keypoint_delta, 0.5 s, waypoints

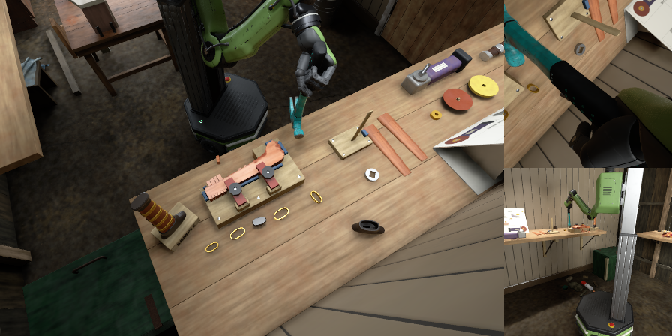R 123 500 427, -31 32 -89, 86 49 -13, 0, tips 36 65 102, 20 37 69, 6 36 69, -9 34 66. Base. Camera 1623, -1 90 43, 100 1 0

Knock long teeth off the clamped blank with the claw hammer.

R509510499501501500501501501t498505497i500508486m501508484r502505480 B500500499
